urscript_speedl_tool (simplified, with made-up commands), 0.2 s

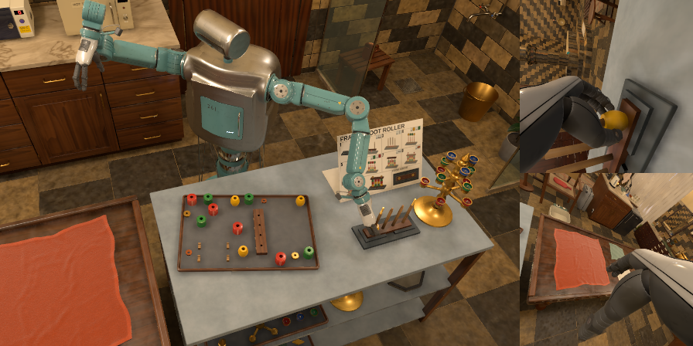R -527 967 1266, 0 100 0, -35 0 -94, 96, tips 15 -12 123, 21 106 124, 4 106 125. L 555 1420 990, 54 84 8, -14 0 99, 32, tips 15 -21 124, 24 -68 126, 6 -69 125. Base. Camera 2281, 5 75 66, 100 -7 0

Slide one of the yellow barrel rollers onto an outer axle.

right: speedl(in_tool([0.000, 0.000, 0.000, 0.00, 0.00, 0.00]), a=5)
right: rq_move(0)
right: set_thumb([0.000, 0.000, 0.000])
right: set_index([0.000, 0.000, 0.000])
right: set_middle([0.000, 0.000, 0.000])
left: speedl(in_tool([-0.005, -0.003, -0.003, 0.00, 0.00, 0.00]), a=5)
left: rq_move(210)
left: set_thumb([-0.005, 0.016, 0.002])
left: set_index([0.002, -0.011, 0.001])
left: set_middle([0.000, 0.000, 0.000])
set_base([0.000, 0.000, 0.00])
